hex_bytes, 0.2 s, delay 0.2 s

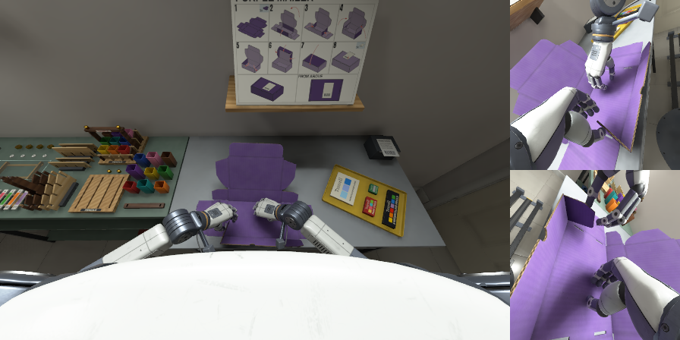R 42 730 232, 4 99 15, -92 -2 40, 26, tips 15 29 123, 20 68 125, 5 70 125, -12 71 122, -28 74 109. L -105 662 181, 7 100 -1, -73 4 -68, 32, tips 15 -24 125, 21 -71 125, 4 -71 125, -12 -72 122, -28 -74 109. Base. Head 0 57. Camera 1548, 0 84 54, 100 0 0

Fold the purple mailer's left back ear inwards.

800800800800800800AB080080080080080080080080080080080080080080080059C7CB807788909713A76800800800800800800800800800800800800800800800800800800800800
